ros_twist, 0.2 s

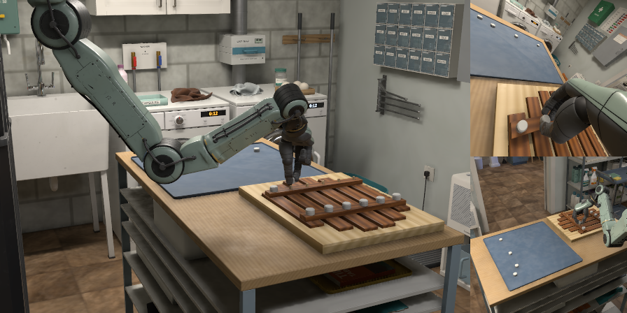R 649 -62 82, 0 0 -100, 58 82 0, 14, tips 20 38 148, 31 72 150, 8 70 149, -13 51 68. Base. Camera 27 -1492 568, 30 92 -27, 95 -31 0

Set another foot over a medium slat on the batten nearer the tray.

twist: {linear: {x: 0.001, y: 0.002, z: -0.026}, angular: {x: 0.00, y: 0.00, z: 0.00}}
gripper: {position: 0.000}
thumb: {thumb_x: 0.000, thumb_y: 0.000, thumb_z: 0.000}
index: {index_x: 0.000, index_y: 0.000, index_z: 0.000}
middle: {middle_x: 0.000, middle_y: 0.000, middle_z: 0.000}
ring: {ring_x: 0.000, ring_y: 0.000, ring_z: 0.000}
cmd_vel: {linear: {x: 0.000, y: 0.000}, angular: {z: 0.00}}
